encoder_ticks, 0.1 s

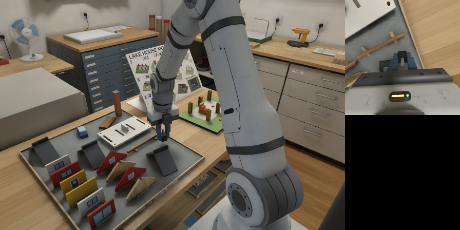R joints 15 29 117 0 34 0, 509 -120 46, 0 0 -100, -26 -96 0, 23. Torso joints 552. Base. Camera -56 345 585, 63 -57 -52, -67 -74 1
2218,2376,3379,2049,2437,2050,23,552,0,0,2048

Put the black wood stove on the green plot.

2256,2353,3343,2049,2497,2110,0,551,0,0,2048
